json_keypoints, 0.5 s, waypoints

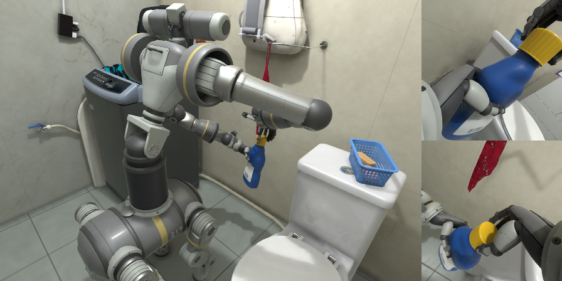R 549 -199 341, 0 7 -100, 100 4 0, 39, tips 17 4 105, 21 58 106, 1 53 105, -11 48 102, -23 50 92. L 531 -182 224, -54 -82 -20, -84 53 11, 57, tips 12 -6 105, 17 -75 105, 2 -75 105, -12 -74 102, -24 -72 92. Camera -371 -748 898, 63 61 -48, 71 -71 2
{"right": {"points": [548.8, -206.8, 461.0, 519.2, -199.8, 341.1, 578.6, -197.4, 341.3], "thumb": [16.8, 3.5, 104.6], "index": [20.6, 58.0, 106.1], "middle": [0.6, 53.1, 105.0], "ring": [-10.6, 48.0, 102.1], "little": [-23.4, 49.8, 91.8]}, "left": {"points": [595.2, -83.4, 248.2, 498.3, -161.4, 228.5, 563.1, -201.9, 219.8], "thumb": [11.7, -5.9, 104.6], "index": [16.8, -75.4, 105.3], "middle": [2.1, -75.4, 105.1], "ring": [-11.5, -74.1, 102.4], "little": [-24.5, -71.9, 91.9]}}

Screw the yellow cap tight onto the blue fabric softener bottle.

{"right": {"points": [551.0, -206.3, 459.7, 532.6, -188.8, 340.3, 560.1, -224.0, 339.3], "thumb": [16.7, 51.4, 91.6], "index": [16.3, 29.2, 93.7], "middle": [3.8, 38.1, 97.4], "ring": [-10.6, 48.6, 102.2], "little": [-23.3, 49.7, 91.8]}, "left": {"points": [594.4, -83.6, 250.9, 503.6, -165.5, 230.6, 555.7, -197.9, 222.7], "thumb": [18.2, -54.6, 87.6], "index": [16.5, -46.3, 101.1], "middle": [3.6, -59.1, 103.0], "ring": [-10.5, -66.0, 102.0], "little": [-23.4, -69.9, 92.4]}}
